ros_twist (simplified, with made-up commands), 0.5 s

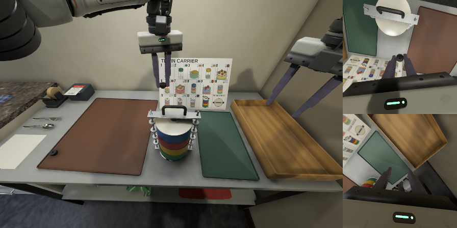R 412 -340 274, 0 0 -100, -80 -60 0, 60. L 556 34 269, 0 0 -100, -28 96 0, 27. Base. Head 0 45. Camera 151 0 501, 71 0 -71, 0 -100 0

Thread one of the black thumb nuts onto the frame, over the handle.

right_twist: {linear: {x: 0.000, y: 0.000, z: 0.000}, angular: {x: 0.00, y: 0.00, z: 0.00}}
right_gripper: {position: 0.060}
left_twist: {linear: {x: -0.129, y: -0.128, z: 0.054}, angular: {x: -0.01, y: 0.00, z: 1.58}}
left_gripper: {position: 0.021}
cmd_vel: {linear: {x: 0.000, y: 0.000}, angular: {z: 0.000}}
head: {pan: 0.00, tilt: 0.00}
